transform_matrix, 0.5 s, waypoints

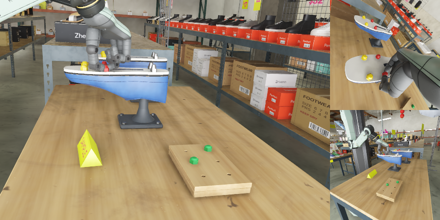R 211 394 155, 0 0 -100, -36 93 0, 3, tips 22 40 128, 24 72 131, 8 52 90, -13 49 79. Base. Camera 932 64 297, -77 56 -29, 57 82 6
matrix: -0.933 -0.361 0.004 0.211 -0.361 0.933 0.000 0.394 -0.003 -0.001 -1.000 0.155; gripper: 0.003; thumb: 0.022 0.040 0.128; index: 0.024 0.072 0.131; middle: 0.008 0.052 0.090; ring: -0.013 0.049 0.079
base: 0.000 0.000 0.000

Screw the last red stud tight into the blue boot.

matrix: -0.999 -0.054 0.002 0.212 -0.054 0.999 -0.002 0.393 -0.002 -0.002 -1.000 0.153; gripper: 0.000; thumb: 0.024 0.055 0.121; index: 0.027 0.057 0.123; middle: 0.008 0.052 0.083; ring: -0.013 0.049 0.074
